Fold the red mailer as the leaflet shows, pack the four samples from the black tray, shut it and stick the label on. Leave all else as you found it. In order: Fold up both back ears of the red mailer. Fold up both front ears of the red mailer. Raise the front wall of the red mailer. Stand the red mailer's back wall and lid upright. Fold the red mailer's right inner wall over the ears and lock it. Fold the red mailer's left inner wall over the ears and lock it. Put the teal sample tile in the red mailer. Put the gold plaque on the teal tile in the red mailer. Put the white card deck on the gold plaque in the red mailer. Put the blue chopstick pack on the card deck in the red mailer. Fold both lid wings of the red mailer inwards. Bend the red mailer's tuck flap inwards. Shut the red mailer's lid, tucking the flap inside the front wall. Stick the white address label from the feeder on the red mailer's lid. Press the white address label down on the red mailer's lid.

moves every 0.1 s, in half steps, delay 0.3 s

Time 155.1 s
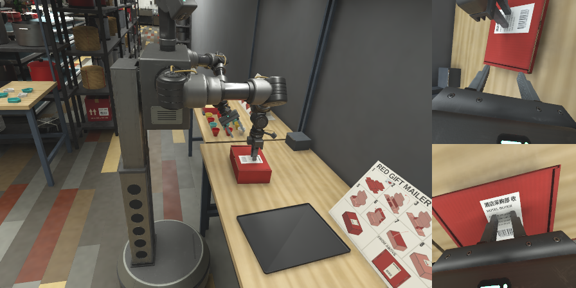C529 R556676537500600500512500401028e557571487 L540660578551580469414551491060e504574661

L515470587509492530500e476448513
R502498500 L512476562505494522500e484462507
R500490500 L507488530
R480482497
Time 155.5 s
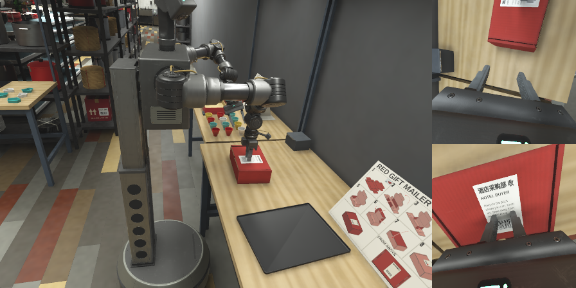C529 R551678536501600500512500401028e557573487 L542653596534591475406533489060e498561666

R454478494 L500500500502500500500
R456492494
R476510497
R494522498
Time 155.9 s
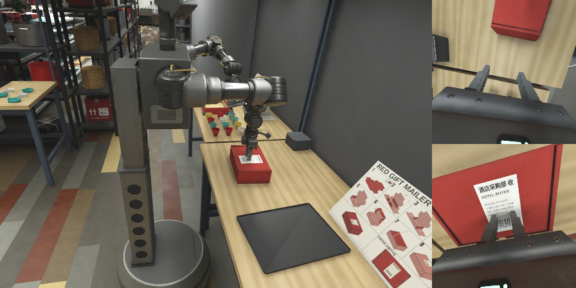C529 R549676536500600500512500401028e557571487 L544651602528593477404526488060e497559666

R500520500
R500514500
hold
R500492500
